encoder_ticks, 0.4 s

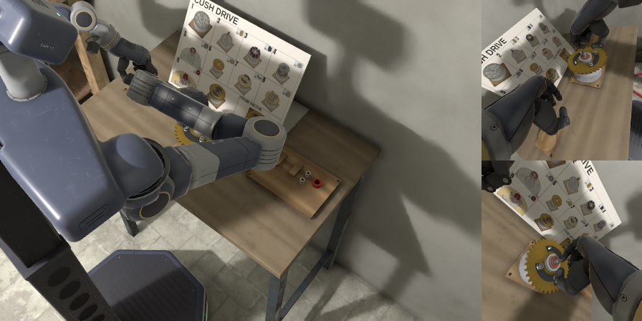R joints 4 71 -93 109 34 -106 88, 386 23 150, 2 -19 -98, 99 11 0, 7, tips 17 31 106, 18 63 108, 7 43 73, -10 40 63, -22 40 58. L joints 89 85 -107 117 103 -43 -16, 362 225 151, -16 -21 -97, -79 61 0, 6, tips 18 -31 106, 18 -62 108, 6 -43 74, -10 -40 66, -21 -39 60. Torso joints 660. Base. Camera -115 -685 1226, 39 40 -83, 72 -69 0
2099,2854,987,3288,2434,841,3051,7,17,31,106,18,63,108,7,43,73,-10,40,63,-22,40,58,3058,3020,827,3374,3218,1560,1863,6,18,-31,106,18,-62,108,6,-43,74,-10,-40,66,-21,-39,60,660,0,0,2048

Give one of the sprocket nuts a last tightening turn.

2216,2827,979,3277,2424,842,3095,8,17,31,106,18,63,108,7,44,74,-10,40,65,-21,40,59,2937,3087,787,3484,2877,1648,2319,6,18,-31,107,18,-62,108,6,-43,74,-10,-40,66,-21,-39,60,661,0,0,2048
